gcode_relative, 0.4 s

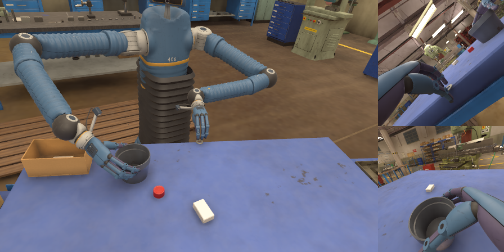R 797 -475 950, 7 81 -58, 100 -8 0, 116, tips 15 -38 132, 23 104 142, 6 101 142, -10 97 138. L 708 -138 883, 63 -23 -74, -69 25 -67, 28, tips 14 -20 145, 23 -63 142, 6 -63 142, -10 -63 137. Camera 1412 -626 1540, -70 43 -57, 47 88 8

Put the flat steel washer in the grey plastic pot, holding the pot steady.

T1 G91 G1 X-0.1 Y-0.1 Z0.0 A0.0 B0.0 C0.0 S110.9
T2 G91 G1 X4.9 Y-1.1 Z-6.6 A-5.6 B-14.0 C0.6 S18.8
T2 M100 (thumb) 0.5 -7.9 0.0
T2 M100 (index) 0.2 4.5 -1.5
T2 M100 (middle) 0.0 4.5 -1.5
T2 M100 (ring) 0.0 2.5 0.0
